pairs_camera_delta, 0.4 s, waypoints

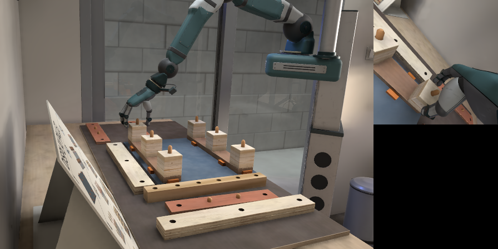R -186 -4 1287, -9 94 34, -91 5 -40, 66, tips 15 6 124, 24 87 125, 7 87 125. Base. Camera 414, 5 -97 -24

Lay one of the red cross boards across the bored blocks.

position x=+3 y=-50 z=-12 rotation rx=+0.1 ry=+0.0 rz=-0.1 grip=+1 thumb thumb_x=+0 thumb_y=+0 thumb_z=+0 index index_x=+0 index_y=+1 index_z=+0 middle middle_x=+0 middle_y=+1 middle_z=+0 | base forward=+0 left=+0 turn_left=+0.0
